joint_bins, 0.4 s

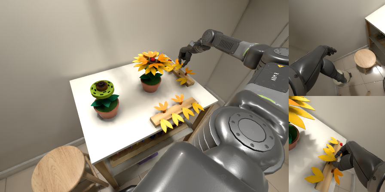R joints 96 97 -104 68 110 -45 -17, 362 -719 898, 2 9 -100, 95 -32 -1, 3, tips 15 33 124, 16 58 125, 6 44 72, -10 40 64, -22 39 58. L joints 98 69 -65 125 81 -86 46, 415 259 1096, 0 0 -100, -99 17 0, 96, tips 15 12 123, 21 -106 124, 4 -106 125, -13 -107 122, -28 -104 102. Torso joints 274. Base. Head -47 46. Camera 73 -60 1362, 43 -50 -75, -73 -69 4

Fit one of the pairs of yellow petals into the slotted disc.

157 134 164 157 79 73 170 3 128 128 128 128 128 128 128 128 128 128 128 128 128 128 128 128 128 128 128 128 128 128 255 128 128 128 128 128 128 128 128 128 128 128 128 128 128 128 128 128 128 128 128 128
